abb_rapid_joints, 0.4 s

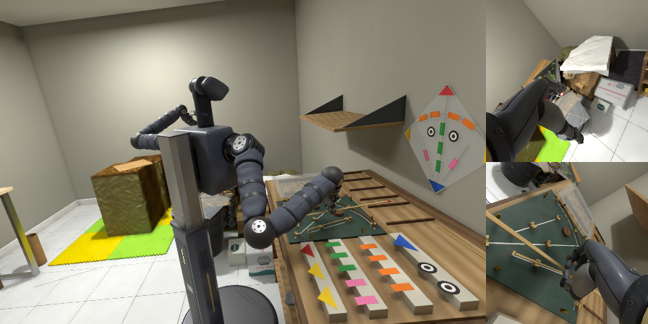R joints -45 35 60 128 88 -80 -66, 272 -452 936, 22 -16 -96, 64 77 2, 0, tips 18 36 107, 19 53 108, 7 45 63, -10 43 56, -22 42 51. L joints 88 117 -57 124 94 -81 25, 319 500 1175, 0 -1 -100, -97 -26 0, 96, tips 15 12 123, 21 -106 124, 4 -106 125, -13 -107 122, -28 -104 102. Torso joints 717. Base. Camera -547 -888 1427, 64 72 -27, 72 -68 -11
T_ROB_R: MoveAbsJ [-45.4,35.1,60.3,127.7,88.4,-80.1,-65.8], vmax, fine, tool0;
T_ROB_R: g_MoveTo 0.0;
T_ROB_R: Set_thumb [17.5,36.1,106.7];
T_ROB_R: Set_index [19.0,52.6,107.9];
T_ROB_R: Set_middle [6.7,44.8,62.9];
T_ROB_R: Set_ring [-9.9,43.3,56.4];
T_ROB_R: Set_little [-22.1,41.5,51.3];
T_ROB_L: MoveAbsJ [87.7,116.6,-56.7,124.0,93.8,-81.3,24.8], vmax, fine, tool0;
T_ROB_L: g_MoveTo 96.0;
T_ROB_L: Set_thumb [15.1,12.0,123.1];
T_ROB_L: Set_index [21.1,-105.7,124.2];
T_ROB_L: Set_middle [4.0,-106.2,125.3];
T_ROB_L: Set_ring [-12.5,-106.9,121.5];
T_ROB_L: Set_little [-28.1,-104.4,102.2];
Set_torso [716.5];
Set_base [0.0,0.0,0.0];

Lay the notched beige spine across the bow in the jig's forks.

T_ROB_R: MoveAbsJ [-39.2,47.0,46.3,125.6,96.1,-83.1,-79.3], vmax, fine, tool0;
T_ROB_R: g_MoveTo 0.6;
T_ROB_R: Set_thumb [18.4,42.7,103.0];
T_ROB_R: Set_index [20.2,46.8,104.3];
T_ROB_R: Set_middle [6.6,44.8,63.4];
T_ROB_R: Set_ring [-9.9,43.5,56.2];
T_ROB_R: Set_little [-21.8,41.6,51.4];
